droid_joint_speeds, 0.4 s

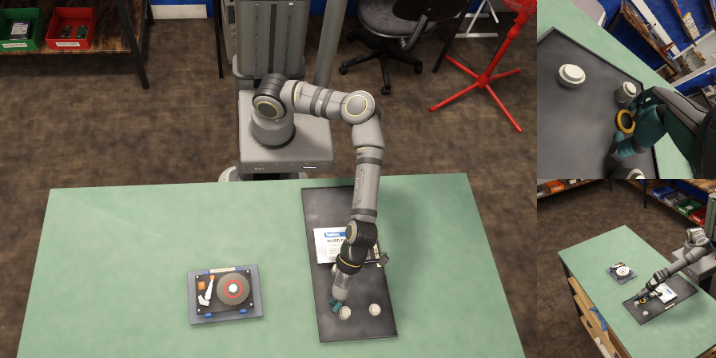R joints -66 67 -67 86 46 36 29, 586 147 2, 0 0 -100, 88 -48 0, 28, tips 13 11 90, 13 67 91, 5 37 62. Torso joints 520. Base. Camera 899 -90 1190, -50 5 -87, 5 100 3

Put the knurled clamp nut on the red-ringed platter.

[0.00, -0.01, 0.00, 0.00, 0.00, 0.00, 0.00, 0.74, 0.000, 0.013, 0.000, 0.000, -0.018, -0.001, 0.000, 0.000, 0.000, 0.000, 0.000, 0.000, 0.000]
